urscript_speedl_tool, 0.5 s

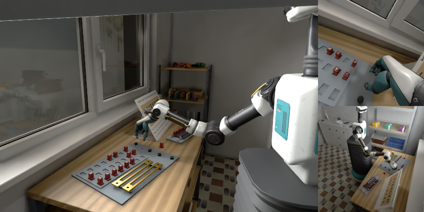R -97 462 1072, -12 98 -17, -82 0 58, 21, tips 15 22 125, 15 72 126, 6 44 74, -10 40 66, -21 39 59. Base. Camera 544, 0 25 97, 100 -2 0

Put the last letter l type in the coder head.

speedl(in_tool([0.122, 0.079, 0.035, 0.01, -0.30, -0.02]), a=5)
rq_move(198)
set_thumb([0.000, 0.000, 0.000])
set_index([0.000, 0.000, 0.000])
set_middle([0.000, 0.000, 0.000])
set_ring([0.000, 0.000, 0.000])
set_little([0.000, 0.000, 0.000])
set_base([0.000, 0.000, 0.000])
